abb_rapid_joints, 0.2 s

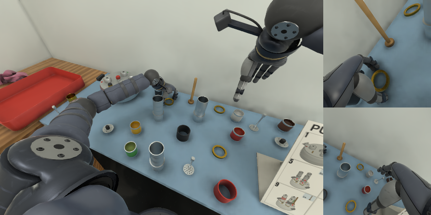R joints 111 14 -82 98 -105 96 -98, 507 35 308, 0 0 -100, 100 0 0, 96, tips 15 -12 123, 21 106 124, 4 106 125, -13 107 122, -28 104 102. L joints 44 53 -42 88 59 -59 9, 616 343 14, 1 0 -100, -97 25 -1, 71, tips 15 -3 124, 24 -89 125, 6 -89 125, -10 -41 66, -21 -39 60. Torso joints 621. Base. Head 35 45. Camera 116 46 535, 58 41 -71, 57 -82 0
T_ROB_R: MoveAbsJ [111.2,13.5,-81.7,97.7,-104.7,96.4,-97.8], vmax, fine, tool0;
T_ROB_R: g_MoveTo 96.0;
T_ROB_R: Set_thumb [14.9,-12.0,123.1];
T_ROB_R: Set_index [21.1,105.6,124.2];
T_ROB_R: Set_middle [4.0,106.3,125.3];
T_ROB_R: Set_ring [-12.5,106.7,121.6];
T_ROB_R: Set_little [-28.1,104.3,102.2];
T_ROB_L: MoveAbsJ [43.6,53.4,-41.8,88.1,58.6,-59.4,8.5], vmax, fine, tool0;
T_ROB_L: g_MoveTo 70.9;
T_ROB_L: Set_thumb [14.7,-3.2,124.1];
T_ROB_L: Set_index [24.2,-89.1,125.3];
T_ROB_L: Set_middle [6.1,-88.9,124.8];
T_ROB_L: Set_ring [-9.7,-40.6,66.5];
T_ROB_L: Set_little [-21.0,-38.8,59.9];
Set_torso [621.4];
Set_base [0.0,0.0,0.0];
Set_head [35.0,45.1];

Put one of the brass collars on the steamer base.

T_ROB_R: MoveAbsJ [111.2,13.4,-81.7,97.4,-104.7,96.3,-98.0], vmax, fine, tool0;
T_ROB_L: MoveAbsJ [43.3,53.3,-41.9,87.7,58.6,-59.0,8.3], vmax, fine, tool0;
T_ROB_L: g_MoveTo 60.3;
T_ROB_L: Set_thumb [14.7,-9.2,124.1];
T_ROB_L: Set_index [23.2,-84.1,125.3];
T_ROB_L: Set_middle [6.5,-84.6,124.9];
T_ROB_L: Set_ring [-9.7,-40.7,65.9];
T_ROB_L: Set_little [-21.2,-39.2,59.5];
